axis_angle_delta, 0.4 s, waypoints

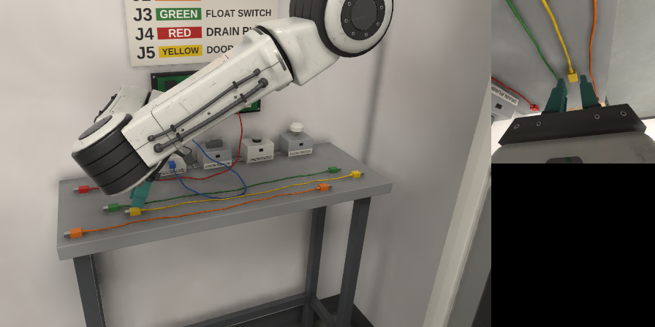R 692 261 892, 2 34 -94, -100 7 0, 28. Base. Camera -176 353 1371, 84 -36 -42, -38 -92 2

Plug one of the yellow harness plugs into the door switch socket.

position: 0.1 0.0 -2.3; rotation: 0.05 -0.19 0.98 2.5
base: 0.0 0.0 0.0
